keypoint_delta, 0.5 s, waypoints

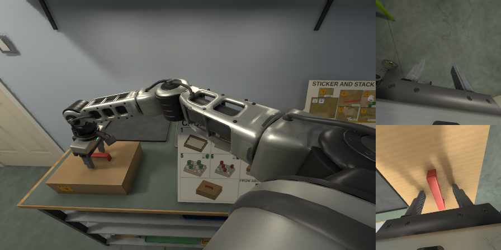R -352 428 326, -21 98 0, -3 0 -100, 66. L -728 360 -137, -19 91 -36, -89 0 46, 66. Base. Head -41 39. Camera 523, 0 64 77, 100 0 0

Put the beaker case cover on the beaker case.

R500500500498500434502500567 L500500500500500500500500500 E500500
